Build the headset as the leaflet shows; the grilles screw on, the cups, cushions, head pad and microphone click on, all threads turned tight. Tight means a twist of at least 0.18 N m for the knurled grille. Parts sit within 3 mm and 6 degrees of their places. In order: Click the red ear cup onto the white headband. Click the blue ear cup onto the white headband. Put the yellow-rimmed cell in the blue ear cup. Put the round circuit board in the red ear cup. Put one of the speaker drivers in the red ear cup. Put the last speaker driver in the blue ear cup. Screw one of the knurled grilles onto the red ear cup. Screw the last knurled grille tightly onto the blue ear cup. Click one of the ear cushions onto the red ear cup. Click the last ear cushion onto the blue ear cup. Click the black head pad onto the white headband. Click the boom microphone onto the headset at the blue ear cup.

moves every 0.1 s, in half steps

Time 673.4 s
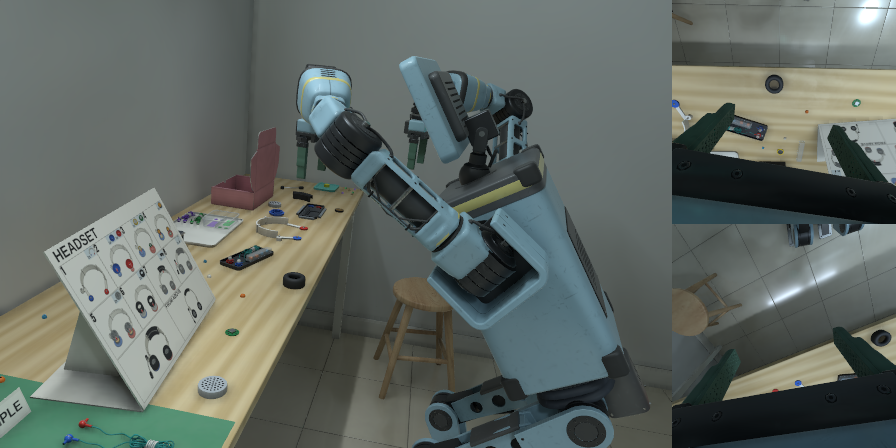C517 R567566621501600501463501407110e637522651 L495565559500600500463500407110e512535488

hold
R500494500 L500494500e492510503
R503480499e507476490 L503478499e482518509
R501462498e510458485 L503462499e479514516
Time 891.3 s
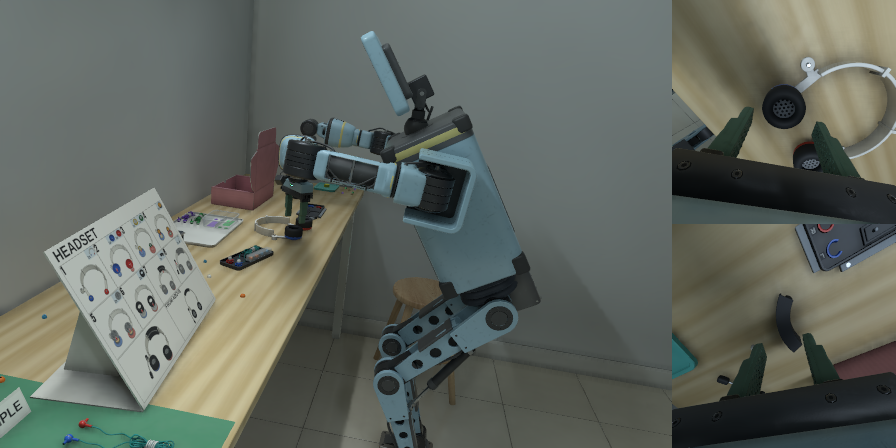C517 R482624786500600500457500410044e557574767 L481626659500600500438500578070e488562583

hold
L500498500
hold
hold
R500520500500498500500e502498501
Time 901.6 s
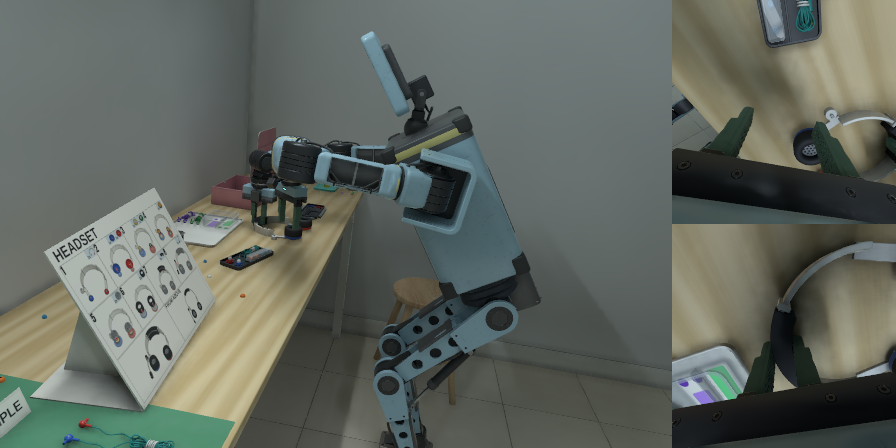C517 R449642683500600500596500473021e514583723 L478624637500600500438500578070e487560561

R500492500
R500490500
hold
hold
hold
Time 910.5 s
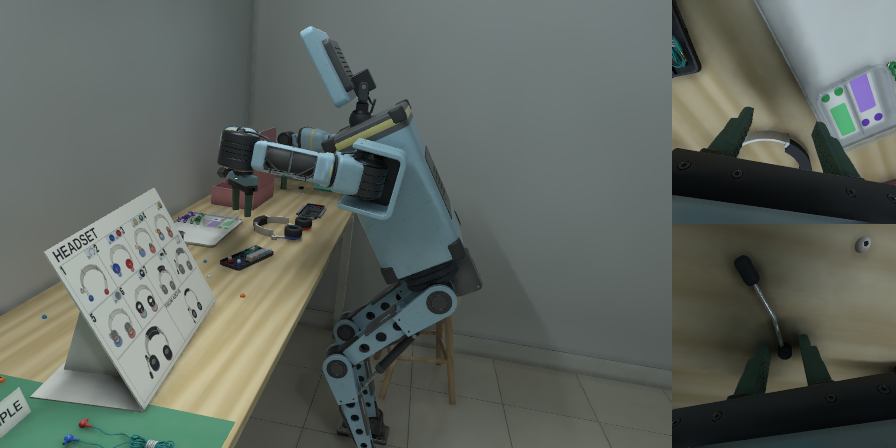C517 R458644822500600500518500402028e525580787 L438624655500600500438500579070e447560579

hold
hold
hold
hold
R500486500 L496500491
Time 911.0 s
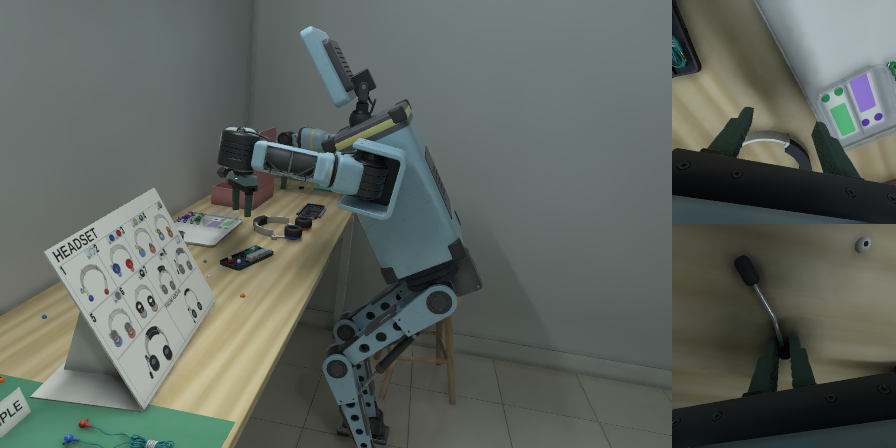C517 R458644822500600500518500402015e525580787 L438624655500600500438500579070e447560579

R500462500 L486500475
R500434500 L475498456
R500412500500504500500 L464496437
R502400501500508500500e501464503 L458496428
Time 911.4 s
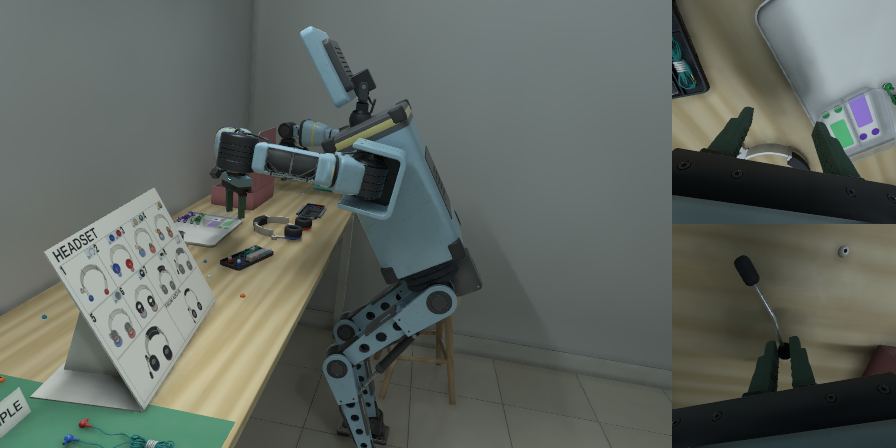C517 R458631822500600500517500401015e526576787 L433624646500600500438500579070e447560571

R500392500500508500500e498460499 L454498421
R500390500500508500500e490462497 L456498422
R501390498500508500500e484462496 L457498425
R503390499500508500500 L462498437
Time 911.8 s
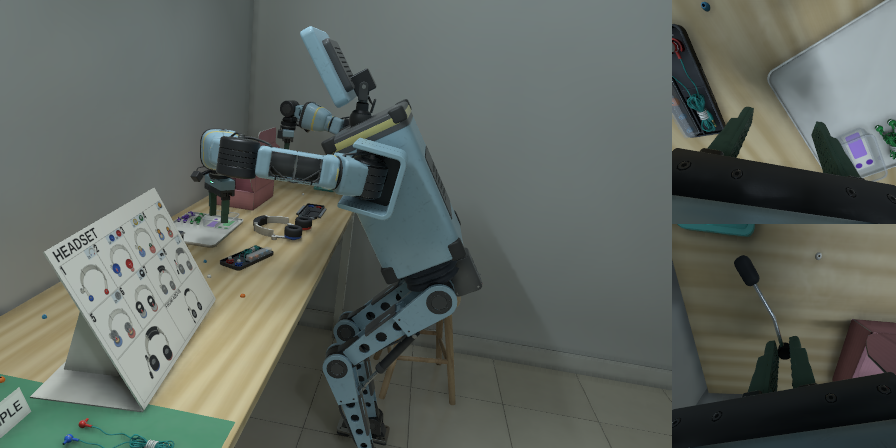C517 R458607822499600500511500401015e525567787 L423623630500600500439500579070e451561558

R501390498501508498500 L471498450
R501392494501510498500 L482498469
R501392485500510500500
R501400471500508500500e489438486
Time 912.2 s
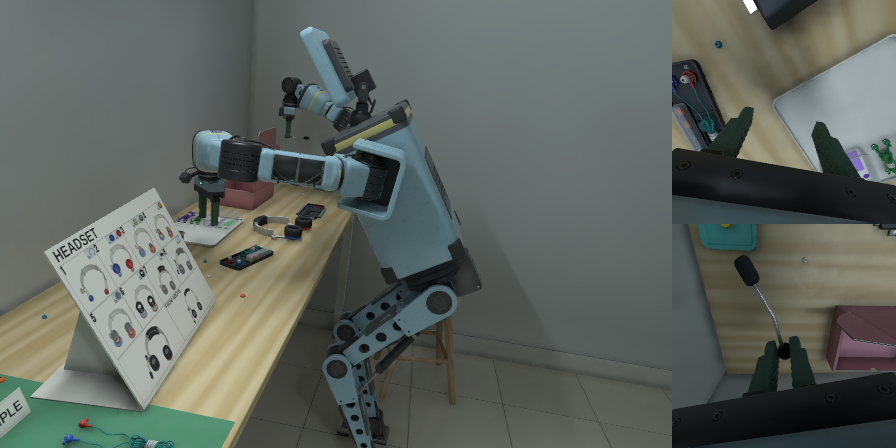C517 R458583820499600500503500400015e519558784 L419623622500600500438500579070e452561553

R502412456500506500500e510428489
R504422442500506500500e524432492
R504438424500508500500e527448495
R505454409498508499500e530460497
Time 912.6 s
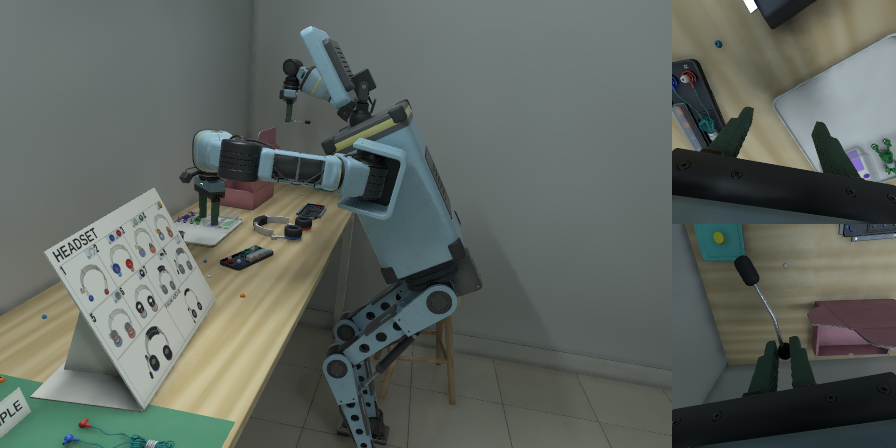C517 R458566808499600501498501400015e523544782 L419623623500600500438500579070e452561553

R507472396498508499500e528478503
R505484391498508499500e523488503
R504494388498508499500e515490501
R504498388498508499500
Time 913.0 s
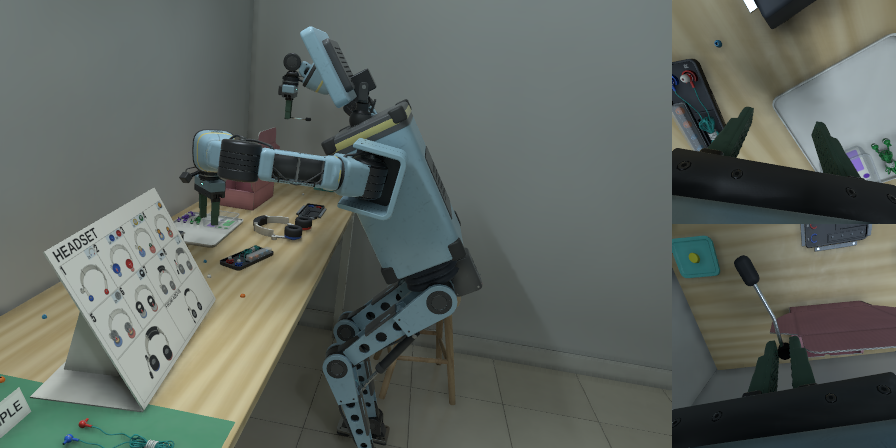C517 R459562785500600501492501400015e528540782 L419623623500600500438500579070e452561553

R504500388498508499500
R504502388497508501500
R504502388497508501500e480502495
R503500387498508499500e474496489
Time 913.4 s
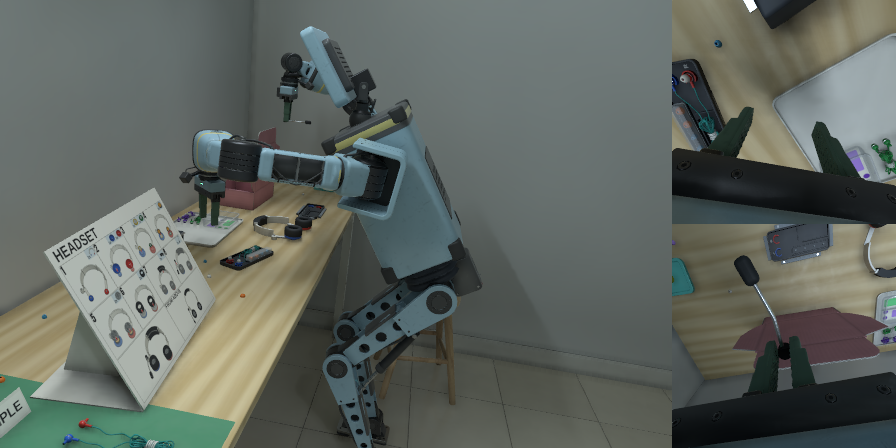C517 R460562761500600501486501401015e527540782 L419623623500600500438500579070e452561553

R503502387498508499500e471482481
R503502387498508499500e471474477
R504504388497508501500
R504508388499508502500
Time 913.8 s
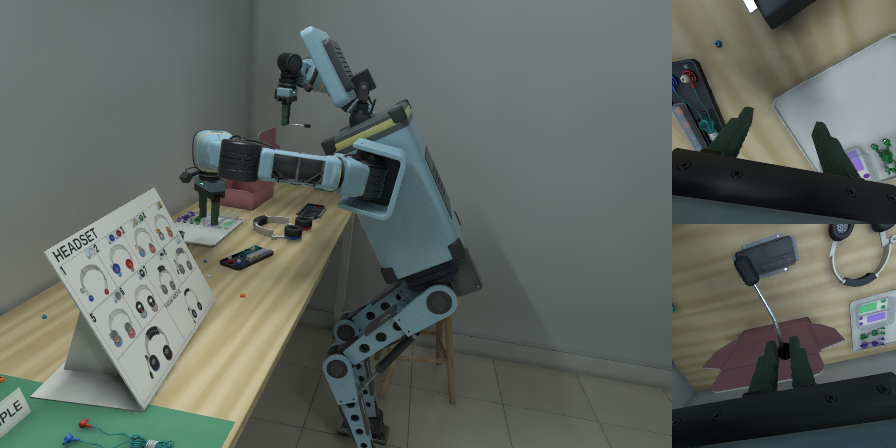C517 R461562737500600501479501402015e520535777 L419623623500600500438500579070e452561553

R503518390500508500500e453488470
R503526392498508499500e449494468
R503536394498508499500
R505546400497508501500
